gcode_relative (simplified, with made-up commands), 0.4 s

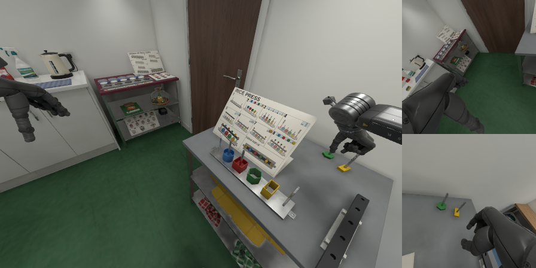R 450 -589 158, 6 -3 -100, -16 -99 2, 13, tips 15 27 124, 15 67 125, 6 43 74, -10 40 66, -22 39 59. L 472 369 324, 0 0 -100, -100 0 0, 96, tips 15 12 123, 21 -106 124, 4 -106 125, -13 -107 122, -28 -104 102. Base. Head -6 33. Camera 132 -9 530, 78 -8 -62, -10 -100 1

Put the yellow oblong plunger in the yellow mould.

T1 G91 G1 X9.6 Y-92.8 Z-6.9 A1.1 B2.0 C-5.8 S13.4
T2 G91 G1 X0.1 Y-0.4 Z0.1
